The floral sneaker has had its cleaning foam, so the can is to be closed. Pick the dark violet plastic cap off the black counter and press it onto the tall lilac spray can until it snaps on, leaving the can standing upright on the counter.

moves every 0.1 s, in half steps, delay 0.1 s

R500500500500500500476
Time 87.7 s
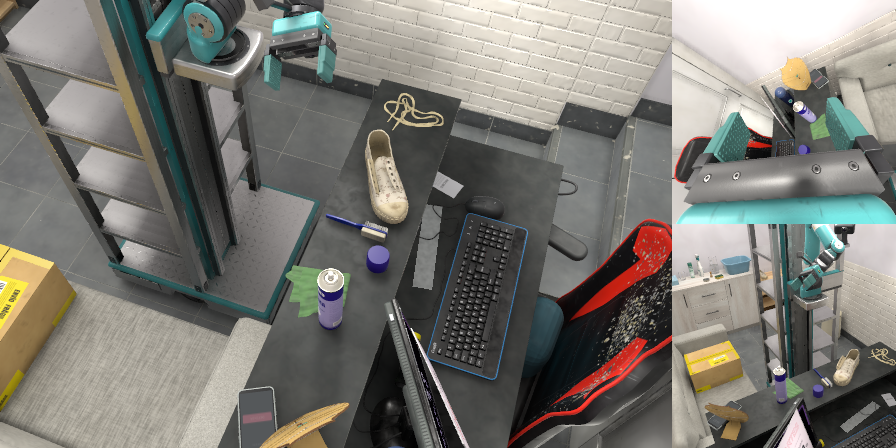C557 R482690454494536407411540521094e440634538

R506512500503498501500
R514528497503496503500
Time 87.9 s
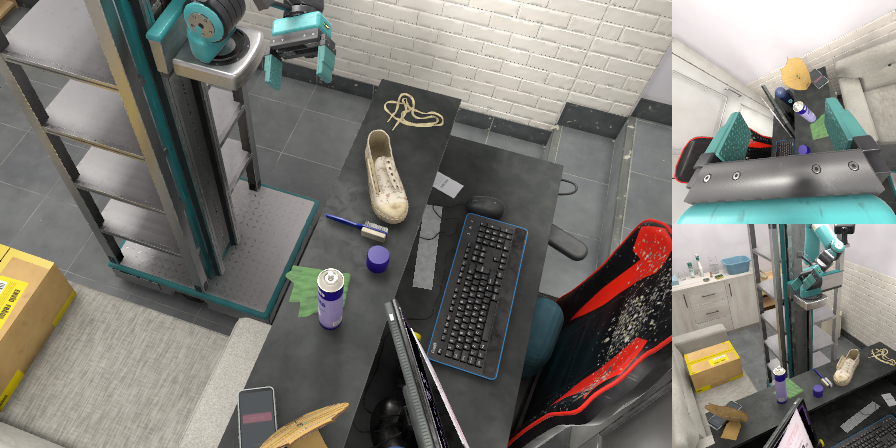C557 R483691454495537407411540521070e440634538

R525552493506492506500
R537576491512488509500
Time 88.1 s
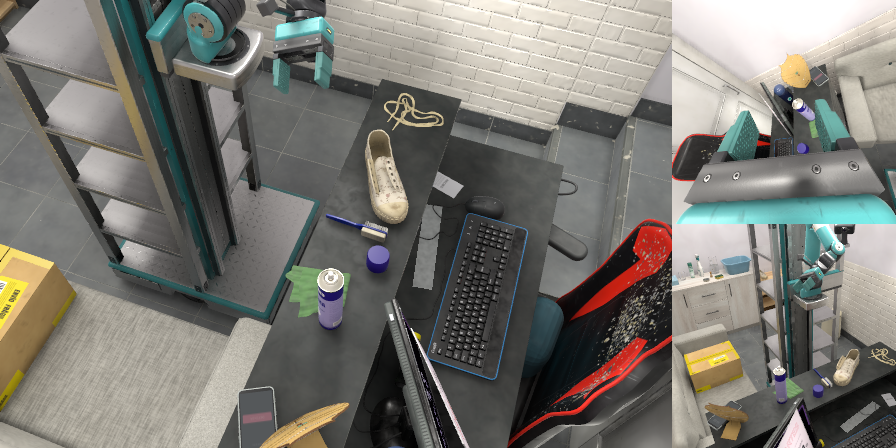C557 R485696453496539408409537519070e444634536

R543592491514486510500
R548600491515486512500
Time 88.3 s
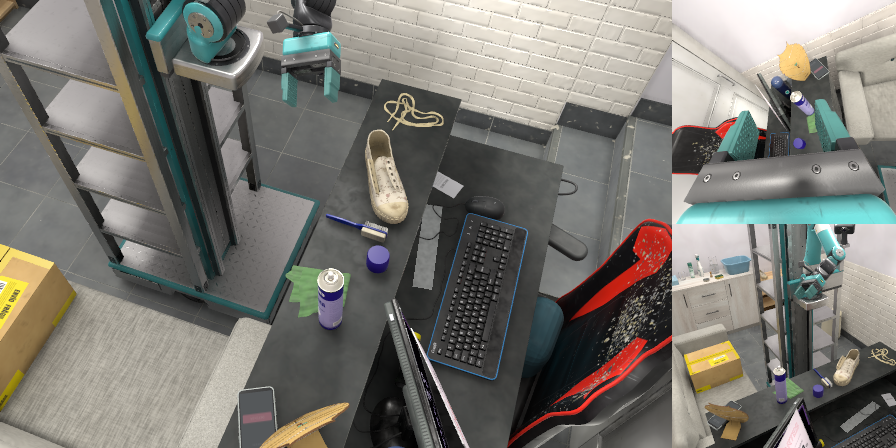C557 R489703452499542409408534517070e447635535

R546600492515486512500
R545600490515486512500
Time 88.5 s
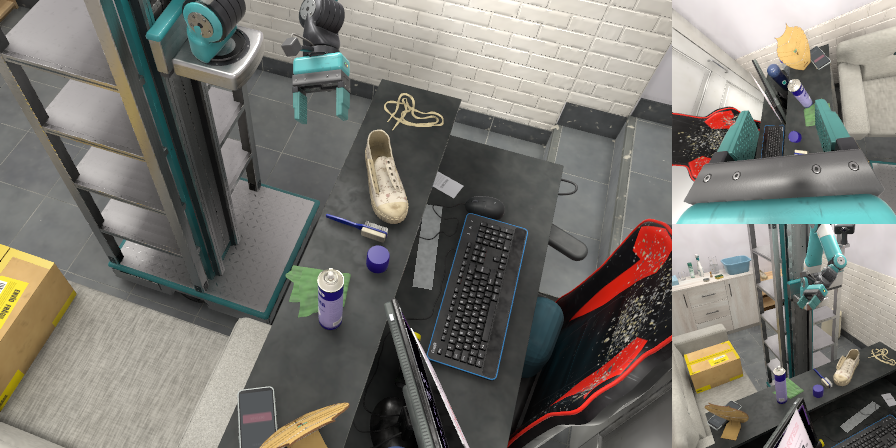C557 R494713451501547412406529515070e455637531

R547602488515484512500
R547600488515484512500
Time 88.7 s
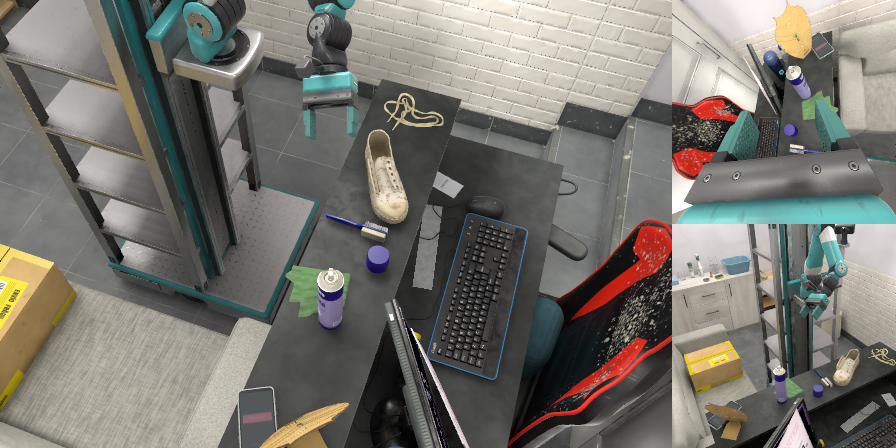C557 R500727449504553415403523510070e467642524

R543600491517484511500
R543600489517484511500
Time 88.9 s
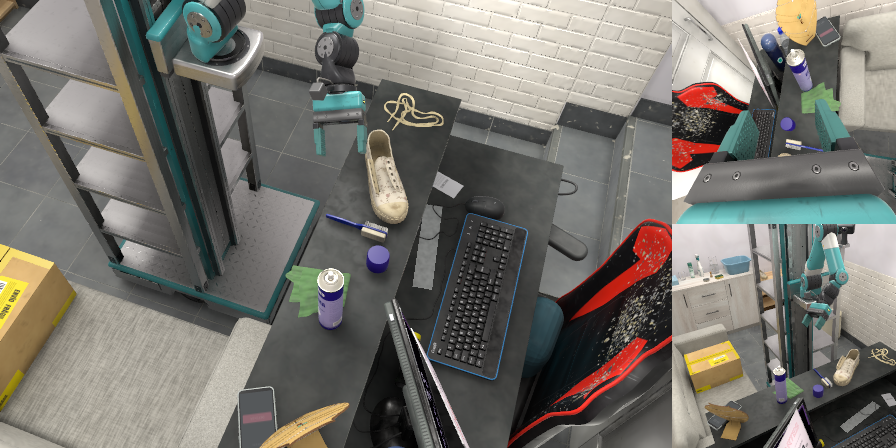C557 R503735449506557418402520507070e470645521

R545602488515484512500
R545602488515484512500
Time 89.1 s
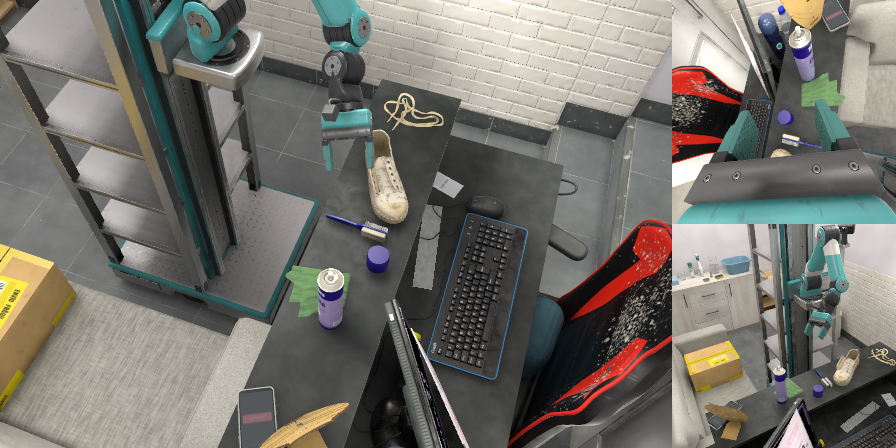C557 R509748447508563423401514501070e480653514

R542602487515486512500
R540602486515486512500
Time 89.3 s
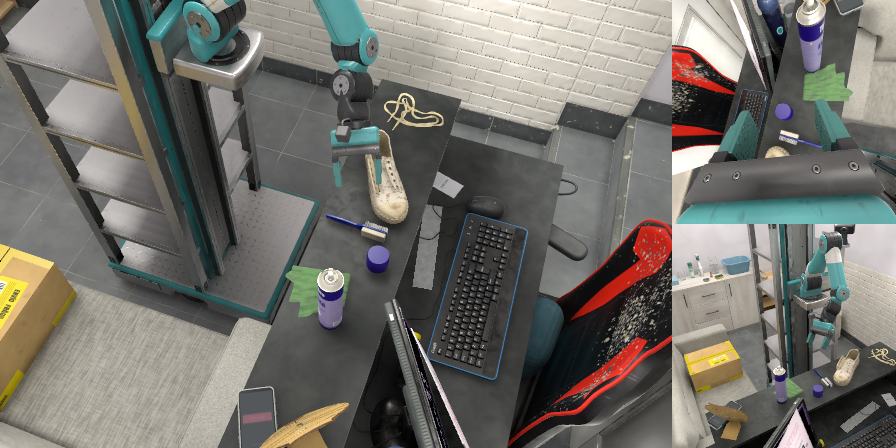C557 R513757446509566426401511497070e483656512

R540604486517484511500
R534600483516484509500
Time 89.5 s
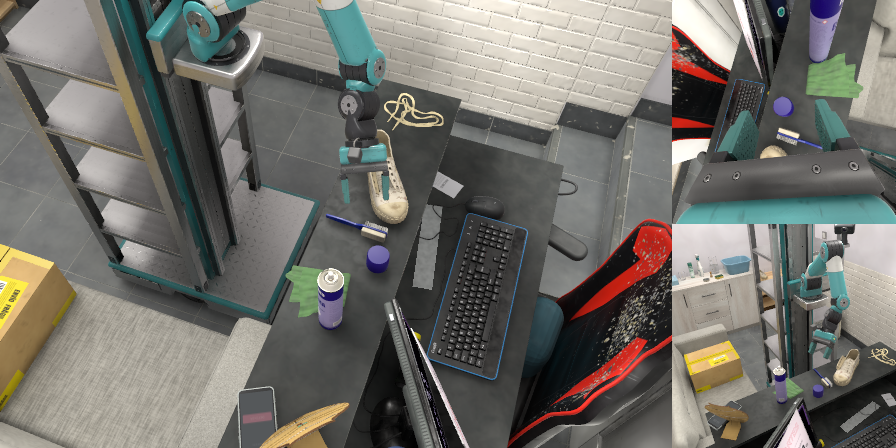C557 R517768444510570430400507493070e488663507

R532600482514484510500
R527596482512486510500
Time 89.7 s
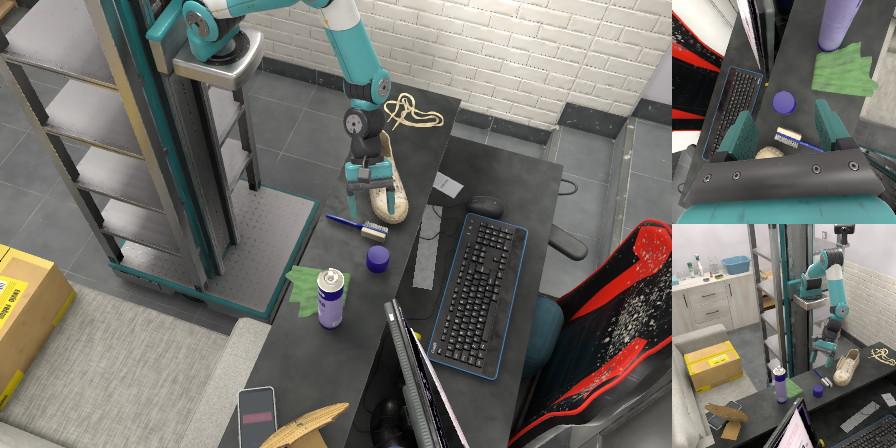C557 R521781442511576436401503486070e494675500

R519580483512490509500
R512558485
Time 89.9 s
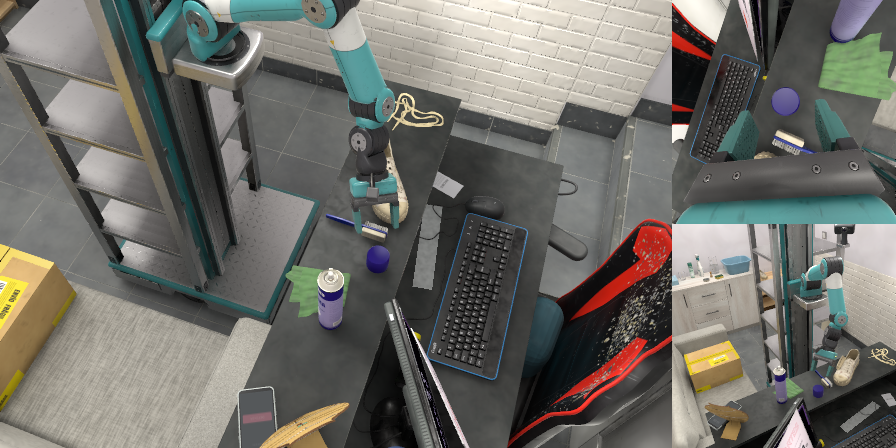C557 R523788440511578439401500483070e495679497

R505532490
R501512497500498500500
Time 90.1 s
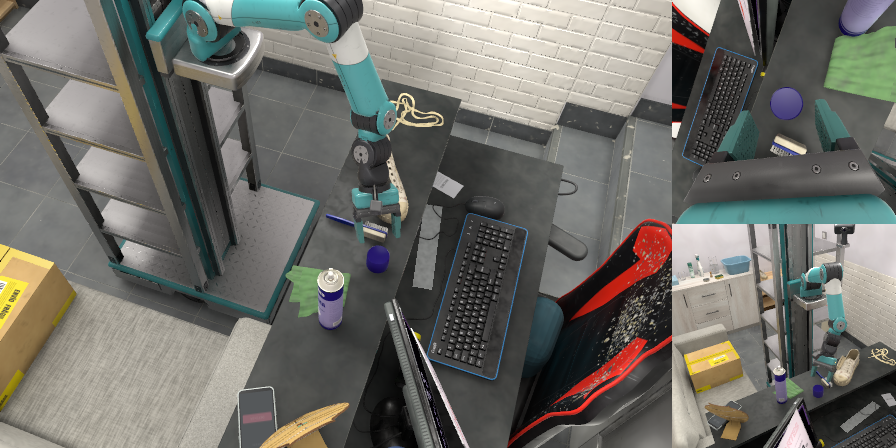C557 R524794439511579440402500482070e497684495

hold
hold
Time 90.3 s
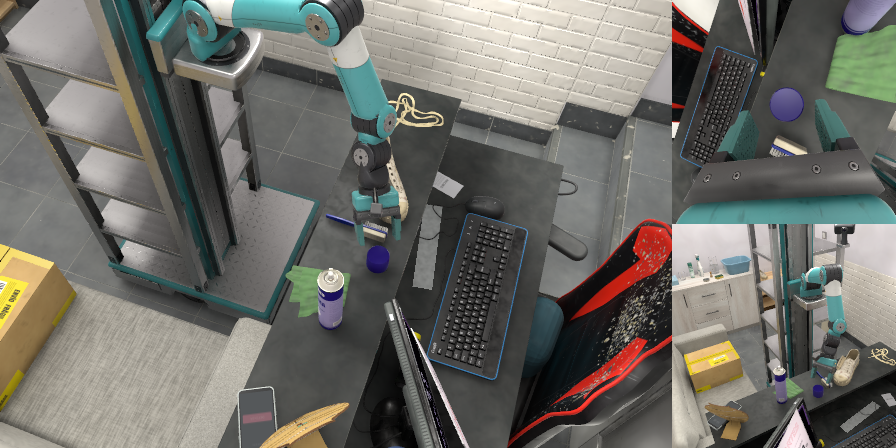C557 R524795438511579440402500481070e497686494

R499502498500500500497
R500514494
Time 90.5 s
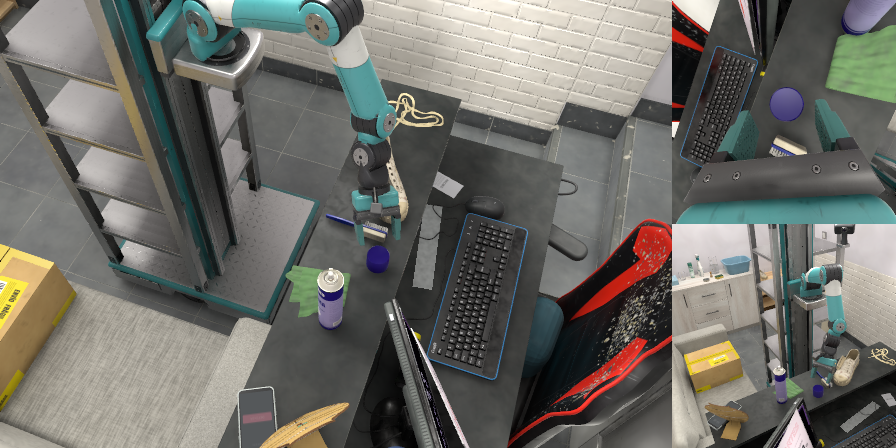C557 R524795438511579440402500481067e497686494

R500528487500500500497
R501542480
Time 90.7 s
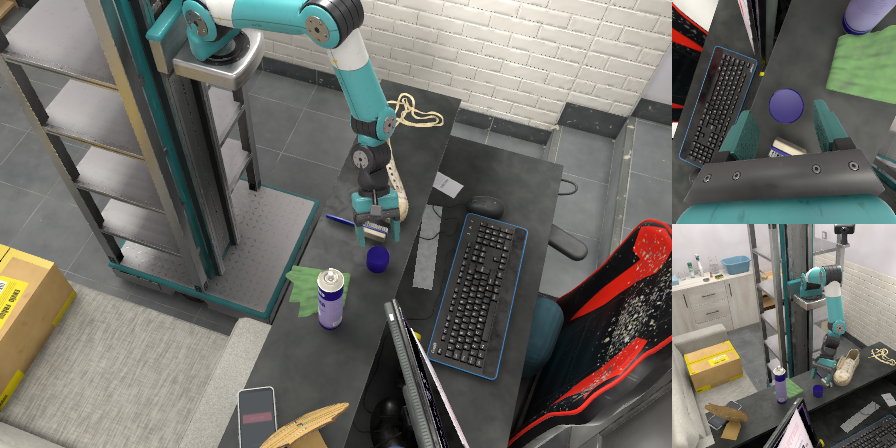C557 R524797437511579440402500481064e498688492

R503548473500500500497
R504546475
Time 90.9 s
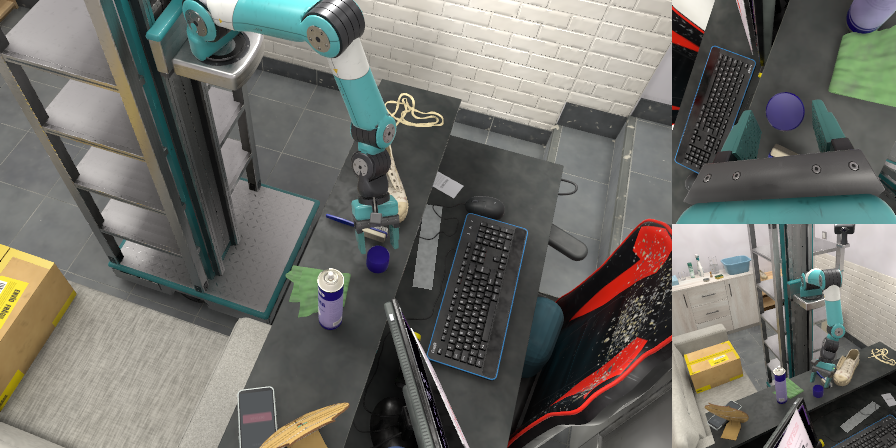C557 R524801435511579440402500481061e498691491

R502536482500500500497
R502528489
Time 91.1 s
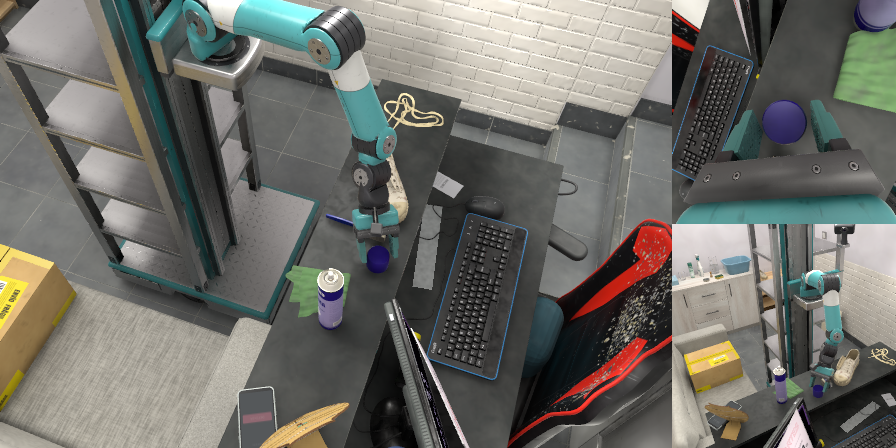C557 R525807432511580440402500481058e498698488

R501520491499500498497
R502510493
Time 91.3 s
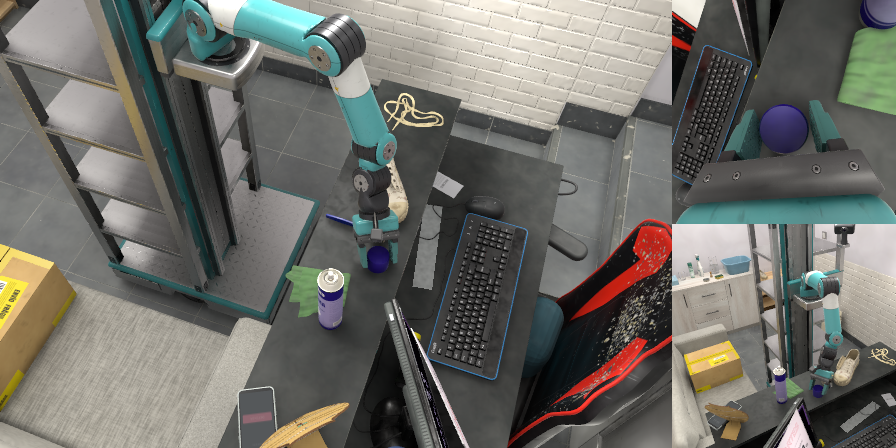C557 R525809431511579440402500481055e499699488

R499504498500500500497
hold
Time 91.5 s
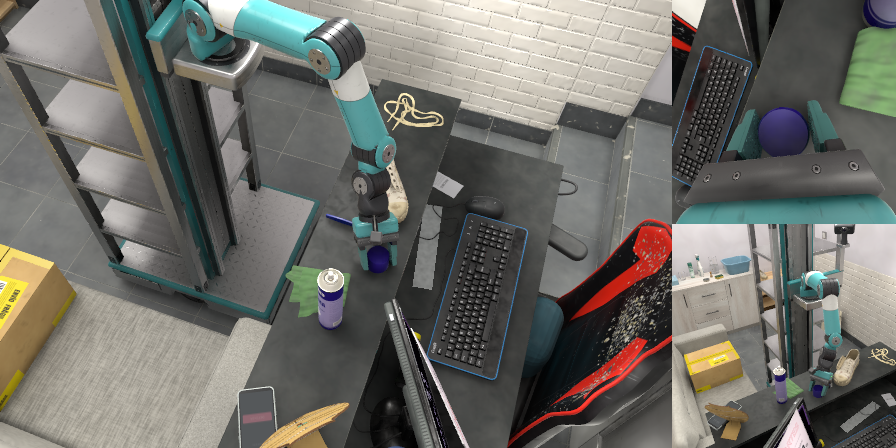C557 R525810431512579440402500481052e499701487

R501498502500500500497
hold
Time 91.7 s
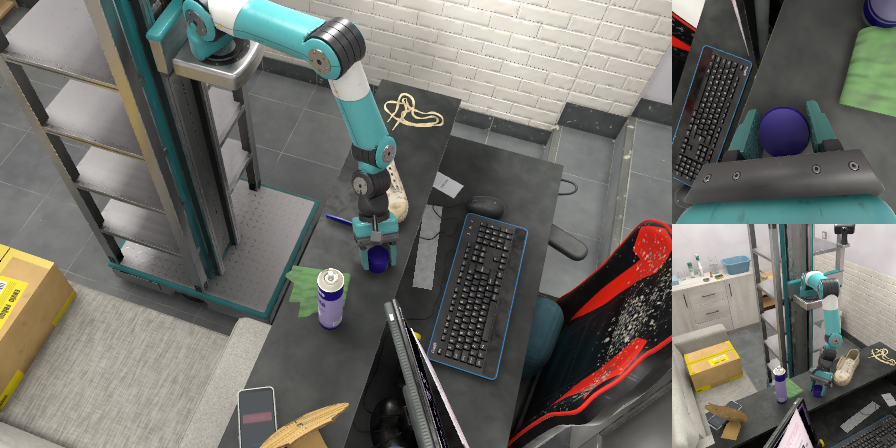C557 R525810431512579440402500481051e499701487

R500498500500500500497
R500496500500500500497
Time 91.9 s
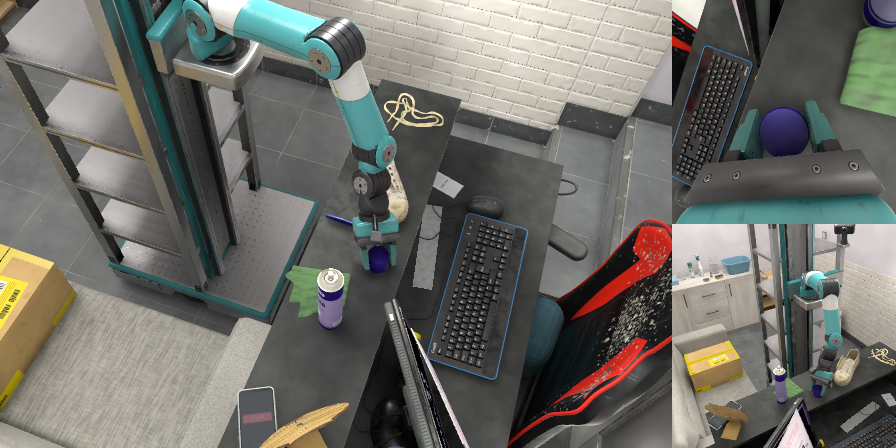C557 R525809431512579440402500481050e499700487

R499482498500500500497
R499464498500500500497
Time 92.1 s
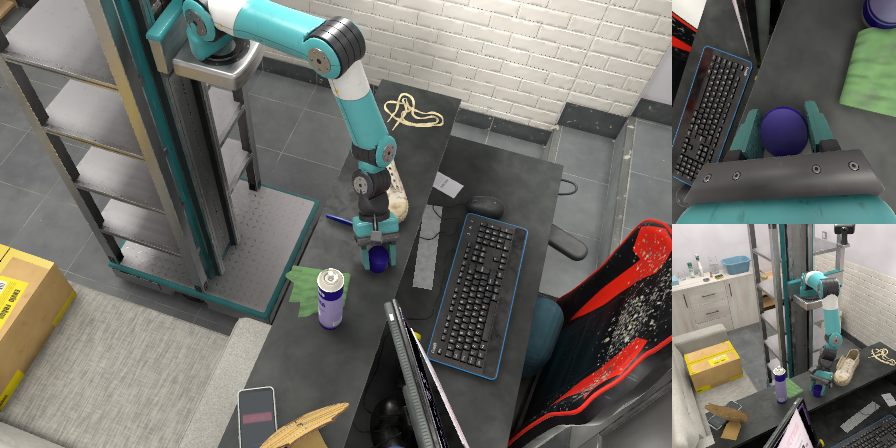C557 R525808431512579440402500481048e498699488

R494436496500502500497
R493416492500504500497
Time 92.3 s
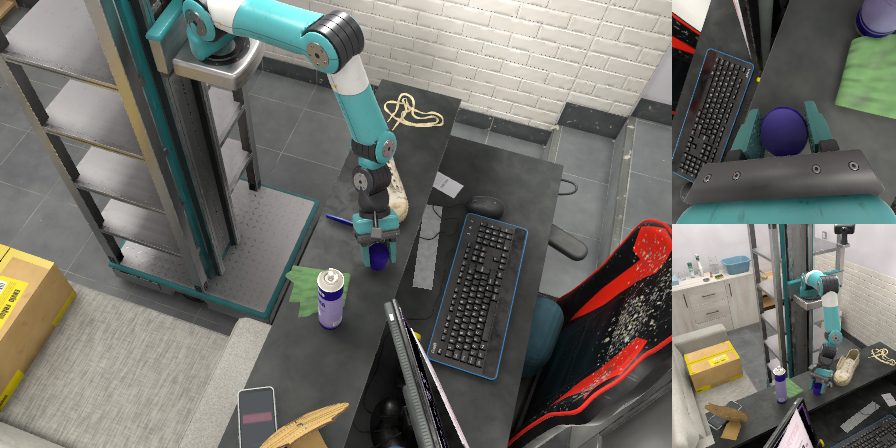C557 R525804431512579440402500481047e498697488

R489406487500504500497
R485402482500504500497
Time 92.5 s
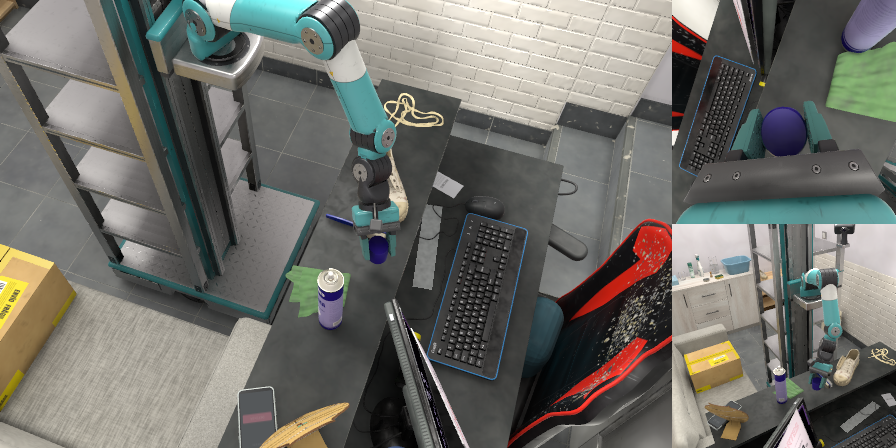C557 R524792429511579440401500483046e494686490

R479402476500506500497
R475406471501506502497
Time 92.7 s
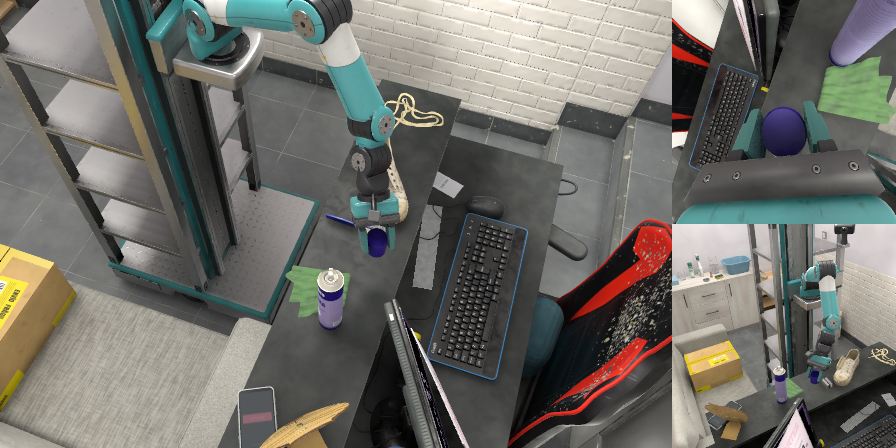C557 R522784428510579440401500484045e492682490

R470408464501506502497
R464410460500506500497
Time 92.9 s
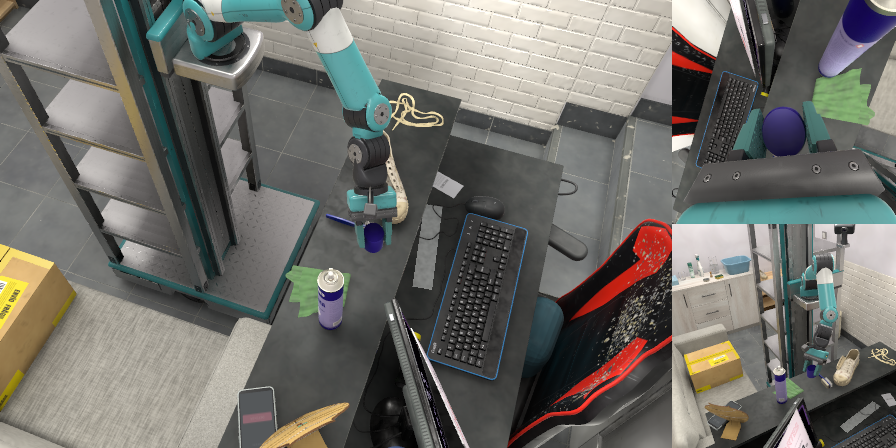C557 R519774424508579440401500486044e487675491

R460416455500504500497
R459426451500504500497
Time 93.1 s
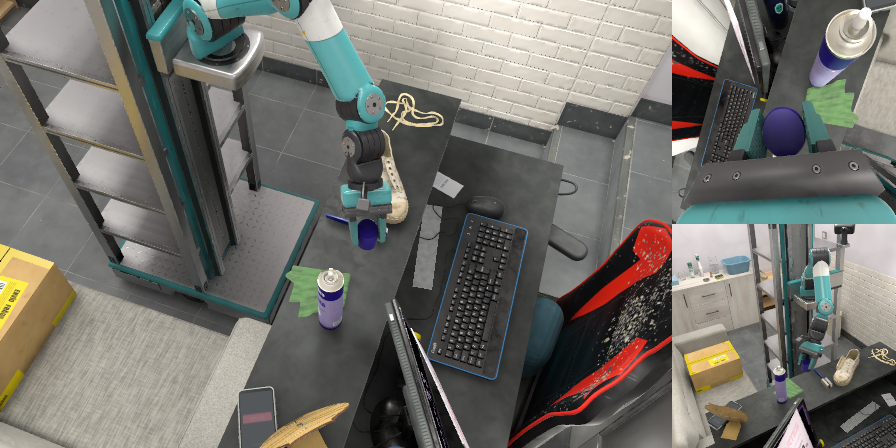C557 R515765420507579440401500488043e482669492

R455436444500506500497
R452448443500506500497
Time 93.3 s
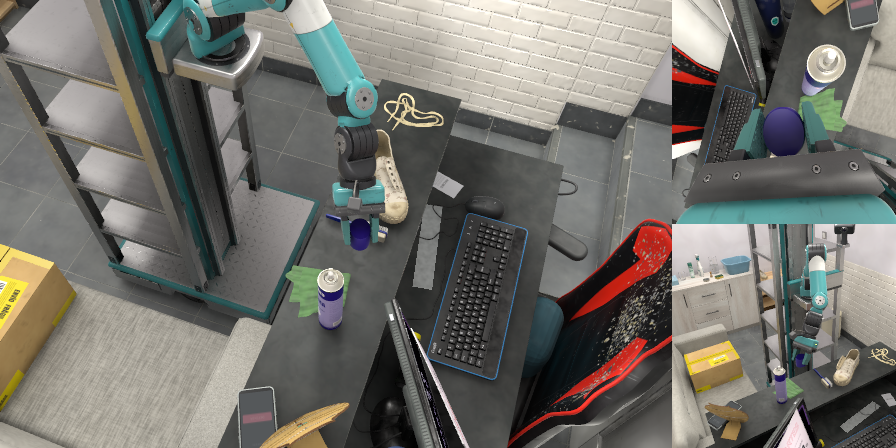C557 R509756413506580440400500491042e475664491

R460470453500502500497
R471488468498502501497
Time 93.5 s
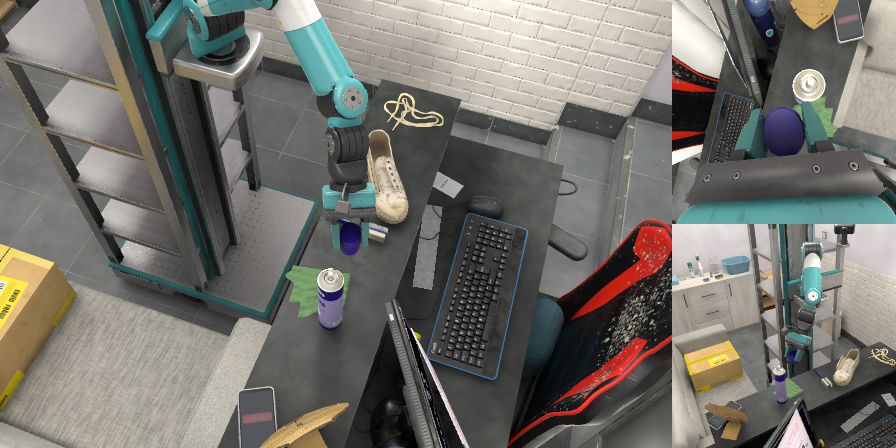C557 R505752409505580440400500492042e473663490

R486496484498500501497
R496500495500500500497
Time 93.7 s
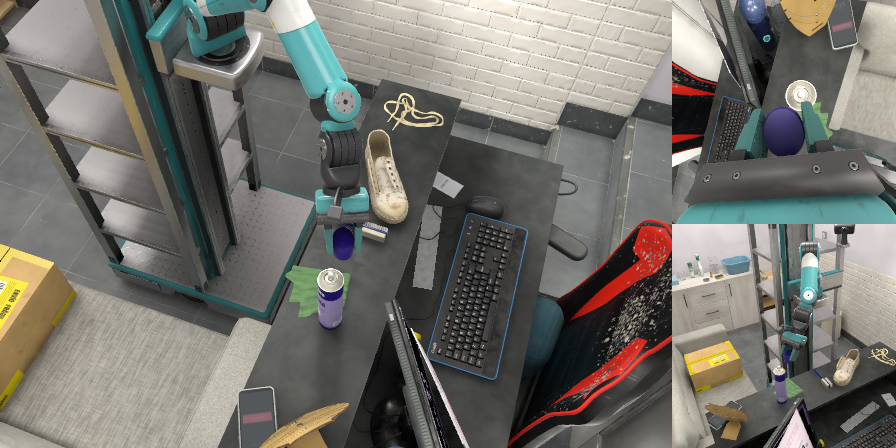C557 R503751406505579439400500492041e471663488

R500500500500500500497
R500500500500500500497
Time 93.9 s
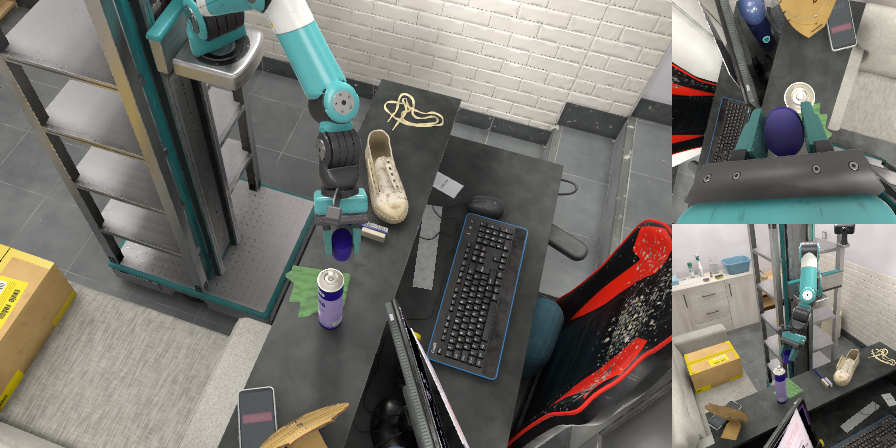C557 R503751405505579439400500492040e471663488

R499500498500500500497
R492502484500500500497
